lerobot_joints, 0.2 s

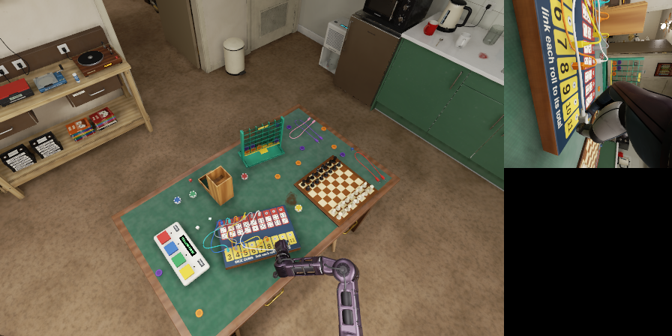R joints 104 36 -126 99 41 -76 59, 588 -242 94, 9 -67 -74, 99 11 2, 1, tips 13 30 104, 13 51 105, 6 37 54, -8 34 48, -18 34 44. Torso joints 546. Base. Camera 205 140 1472, 52 -26 -81, -44 -90 0
{"j1.pos": 103.9, "j2.pos": 36.0, "j3.pos": -125.6, "j4.pos": 99.5, "j5.pos": 40.7, "j6.pos": -76.2, "j7.pos": 59.3, "grip.pos": 1, "thumb_x.pos": 12.6, "thumb_y.pos": 30.5, "thumb_z.pos": 104.2, "index_x.pos": 13.0, "index_y.pos": 50.6, "index_z.pos": 105.2, "middle_x.pos": 5.8, "middle_y.pos": 37.0, "middle_z.pos": 54.0, "ring_x.pos": -8.2, "ring_y.pos": 34.1, "ring_z.pos": 48.4, "little_x.pos": -17.8, "little_y.pos": 33.6, "little_z.pos": 43.9, "t1.pos": 546.1, "forward.pos": 0.0, "left.pos": 0.0, "turn_left.pos": 0.0}

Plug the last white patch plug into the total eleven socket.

{"j1.pos": 108.7, "j2.pos": 36.8, "j3.pos": -122.1, "j4.pos": 97.2, "j5.pos": 47.4, "j6.pos": -74.8, "j7.pos": 58.9, "grip.pos": 0, "thumb_x.pos": 13.7, "thumb_y.pos": 36.7, "thumb_z.pos": 102.1, "index_x.pos": 14.3, "index_y.pos": 44.3, "index_z.pos": 103.1, "middle_x.pos": 5.8, "middle_y.pos": 37.9, "middle_z.pos": 53.6, "ring_x.pos": -8.2, "ring_y.pos": 34.1, "ring_z.pos": 48.2, "little_x.pos": -17.4, "little_y.pos": 33.7, "little_z.pos": 43.7, "t1.pos": 545.9, "forward.pos": -0.1, "left.pos": 0.2, "turn_left.pos": 0.0}
